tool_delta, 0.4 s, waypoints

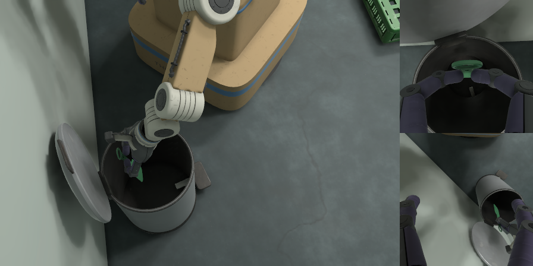R -187 731 652, 0 100 0, 82 0 -57, 126, tips 0 -74 146, 0 74 147. L -186 994 340, -46 89 -7, -17 -1 99, 8, tips 0 14 130, 0 -11 130. Camera 1418, 0 92 38, 100 0 0

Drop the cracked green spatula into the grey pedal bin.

R500500500500500500500 L461498576501501500492t500491495i500512493
